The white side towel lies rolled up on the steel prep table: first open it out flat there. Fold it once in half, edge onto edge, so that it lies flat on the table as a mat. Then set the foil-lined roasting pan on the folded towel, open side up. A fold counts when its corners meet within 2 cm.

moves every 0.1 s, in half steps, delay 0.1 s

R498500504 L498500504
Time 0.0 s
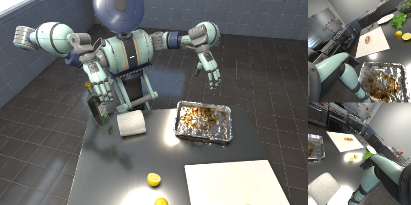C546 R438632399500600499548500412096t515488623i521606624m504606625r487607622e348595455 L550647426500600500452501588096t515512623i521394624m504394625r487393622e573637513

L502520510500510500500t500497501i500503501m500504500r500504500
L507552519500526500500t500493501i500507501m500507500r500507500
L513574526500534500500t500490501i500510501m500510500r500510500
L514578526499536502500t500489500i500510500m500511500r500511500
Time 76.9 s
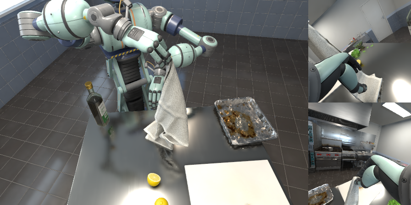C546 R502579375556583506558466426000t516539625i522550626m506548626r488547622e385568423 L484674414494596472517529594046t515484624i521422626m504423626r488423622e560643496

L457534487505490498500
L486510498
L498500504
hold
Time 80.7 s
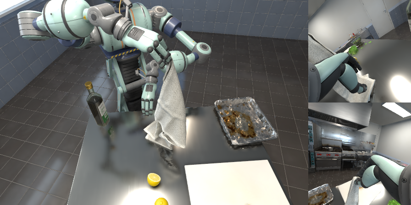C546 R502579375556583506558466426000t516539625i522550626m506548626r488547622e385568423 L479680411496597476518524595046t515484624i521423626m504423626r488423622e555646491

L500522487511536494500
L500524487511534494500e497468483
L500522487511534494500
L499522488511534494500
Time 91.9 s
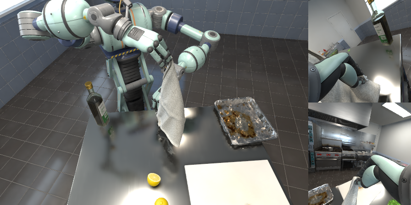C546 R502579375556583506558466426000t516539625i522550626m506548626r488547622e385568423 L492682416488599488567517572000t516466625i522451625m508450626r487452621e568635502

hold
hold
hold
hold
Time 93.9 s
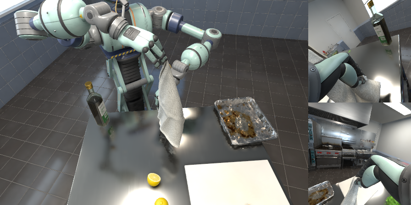C546 R495580378552585508559471425000t516539625i522550626m506548626r488547622e377567425 L498674418488598487571518568000t516466625i522451625m508450626r487452621e572630507

R439504532506504511500 L552432515497514497500
R440504530508504512500 L553436513497514497500
R441506528508504510500 L554436511496512498500
R441506528508502510500 L553434513498512499500
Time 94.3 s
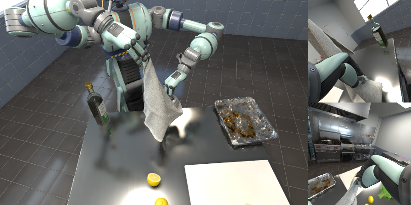C546 R482581385545589511559480421000t516539625i522550626m506548626r488547622e367567429 L511660420489598485578518560000t516466625i522451625m508450626r487452621e575625514

R440504530508502512500 L552434515497512497500e502480501
R441504533508504512500e487510499 L552434515497514497500e501476498
R442508535508504512500 L555434514497514497500
R445512534508502512500 L557438510497512497500
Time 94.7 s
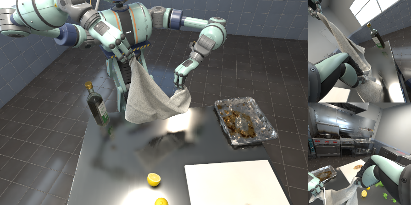C546 R469583391538591515558489419000t517539625i522550626m506548626r488547622e359569432 L523645423489598484584518551000t516466625i522451625m508450626r487452621e577619517

R449512534508502512500 L558438509496512498500
R450514537509502513500 L559442510498512499500
R451518539509502513500 L561442510498512499500
R453520540509502513500 L561442510496512498500
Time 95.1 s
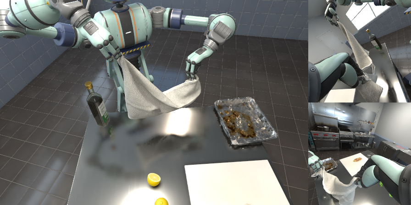C546 R457587398530593520557500418000t517539625i522550626m506548626r488547622e351571436 L536632424489598483589518543000t516466625i522451625m508450626r487452621e577615518

R454522543509502513500 L559442510496512498500
R456524544509500513500 L560442508496512498500e483468466
R457524542509500513500 L560442508496512498500
R457524542509502513500e494514495 L562440509497512497500
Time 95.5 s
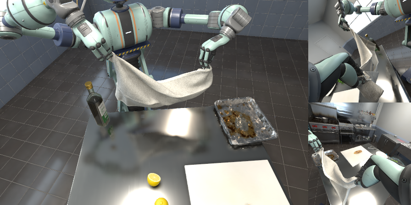C546 R449592406522594525555509417000t517539625i522550626m506548626r488547622e347573438 L549621426487597482592518535000t516466625i522451625m508450626r487452621e576611516

R456524544509502513500 L561442510497512497500
R459524543510502511500 L559444511496510498500
R463518538508500510500 L548452511496510498500
R468516532507500510500 L539460511499510497500
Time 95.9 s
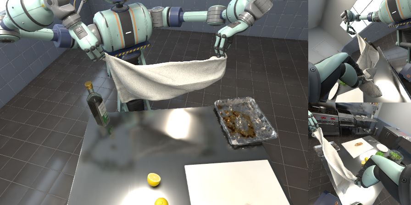C546 R438599416513594532552521417000t517539625i522550626m506548626r488547622e340578440 L564607427487597480595518525000t516466625i522451625m508450626r487452621e571600508

R471514529505500509500 L533466510499508497500
R481508518 L516480509
R492500507502500501500
R498498504
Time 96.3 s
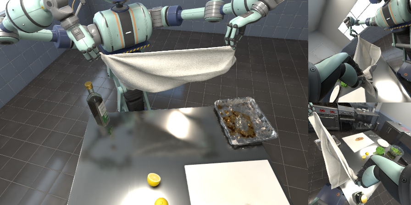C546 R433601420509593535551525418000t517539625i522550626m507548626r488547622e338580441 L571601428486597480596518520000t516466625i522451625m508450626r487452622e567594504

hold
hold
hold
hold
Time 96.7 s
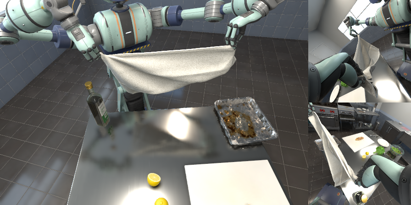C546 R433601420509593535551526418000t517539625i522550626m507548626r488547622e338579441 L571601428487597480596517520000t516466625i522451625m508450626r487452622e567594504

hold
hold
hold
hold
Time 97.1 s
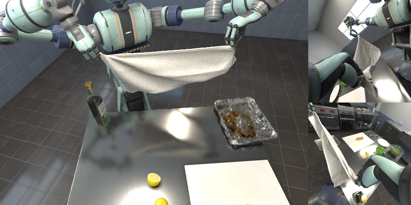C546 R433601420509593535551526418000t517539625i522550626m507548626r488547622e338579441 L571601428487597480596517520000t516466625i522451625m508450626r487452622e567595504

hold
hold
hold
hold
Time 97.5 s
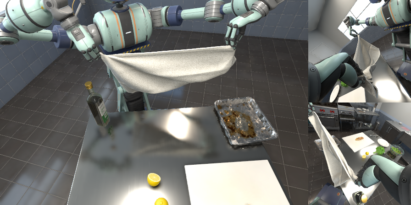C546 R433601420509593535551526418000t517539625i522550626m507548626r488547622e338579441 L571601428487597480596517520000t516466625i522451625m508450626r487452622e567595504

hold
hold
hold
hold
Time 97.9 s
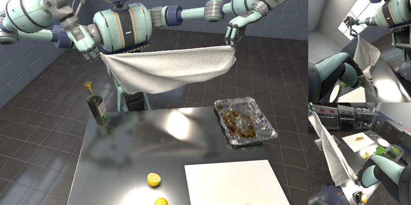C546 R433601420509593535551526418000t517539625i522550626m507548626r488547622e338579441 L571601428487597480596517520000t516466625i522451625m508450626r487452622e567595504

hold
hold
hold
hold
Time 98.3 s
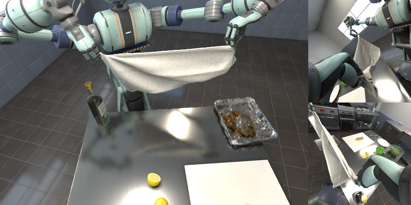C546 R433601420509593535551526418000t517539625i522550626m507548626r488547622e338579441 L571601428487597480596517520000t516466625i522451625m508450626r487452622e567595504

hold
hold
hold
hold
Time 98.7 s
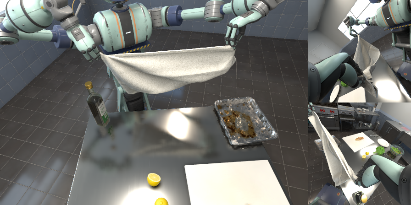C546 R433601420509593535551526418000t517539625i522550626m507548626r488547622e338579441 L571601428487597480596517520000t516466625i522451625m508450626r487452622e567595504

hold
hold
hold
hold
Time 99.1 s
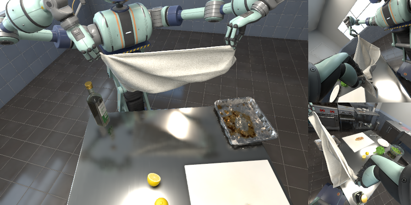C546 R433601420509593535551526418000t517539625i522550626m507548626r488547622e338579441 L571601428487597480596517520000t516466625i522451625m508450626r487452622e567595504

hold
hold
hold
hold
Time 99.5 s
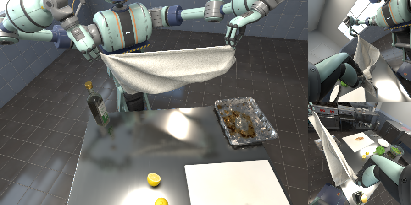C546 R433601420509593535551526418000t517539625i522550626m507548626r488547622e338579441 L571601428487597480596517520000t516466625i522451625m508450626r487452622e567595504

hold
hold
hold
hold
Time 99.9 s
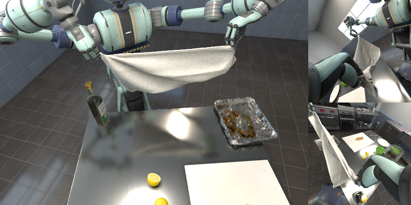C546 R433601420509593535551526418000t517539625i522550626m507548626r488547622e338579441 L571601428487597480596517520000t516466625i522451625m508450626r487452622e567595504

hold
hold
hold
hold
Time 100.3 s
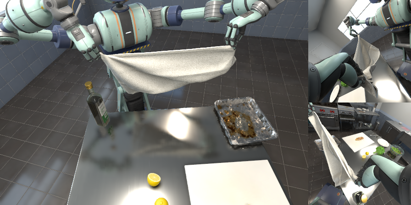C546 R433601420509593535551526418000t517539625i522550626m507548626r488547622e338579441 L571601428487597480596517520000t516466625i522451625m508450626r487452622e567595504

hold
hold
hold
R500506504499500502500 L485532504
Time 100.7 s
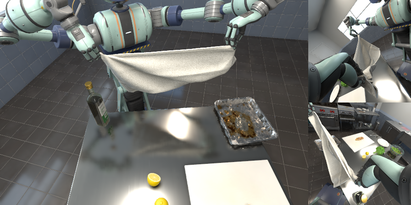C546 R433601420509593535551526418000t517539625i522550626m507548626r488547622e338579441 L571601428487597480596517520000t516466625i522451625m508450626r487452622e567595504

R503514503 L473562501498498499500
R504518500498502504500 L467578500497496501500e520552509
R506520501498502504500 L466582498
R505520502498500504500 L464584497499496502500
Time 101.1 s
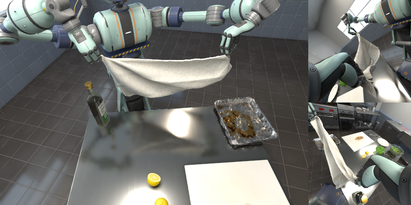C546 R434604420507594534550526418000t517539625i522550626m507548626r488547622e339579441 L567613427487597480596517521000t516466625i522451625m508450626r487452621e572603509

R502520501498500504500 L462586496
R502520501 L462586496498498499500
R504520500499502502500 L463586494498496499500
R504520500497502503500 L464584492498494499500e495542491
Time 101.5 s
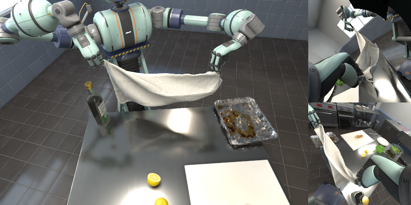C546 R436610419505594533549526417000t517539625i522550626m507548626r488547622e340579440 L558634425488597479596517523000t516466625i522451625m508450626r487452621e577618516

R505520502e522496481 L464582488497492501500e494538489
R504520502498500504500e525496479 L462580487497490501500
R504522500498502504500 L461584484498490499500
R504520500498502504500 L462580483496490498500
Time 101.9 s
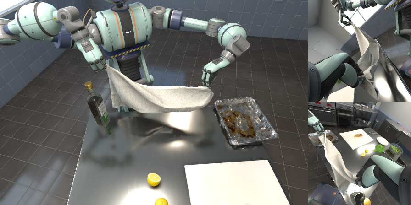C546 R437615418503595531548526416000t517539625i522550626m507548626r488547622e341579438 L551653421489597477594517530000t516466625i522451625m508450626r487452621e577626518

R504520502 L463582485496490498500
R504518502498500504500 L468576483496490498500
R504520500 L475568478497490501500
R504520500497502503500 L484558473497490501500e477528459
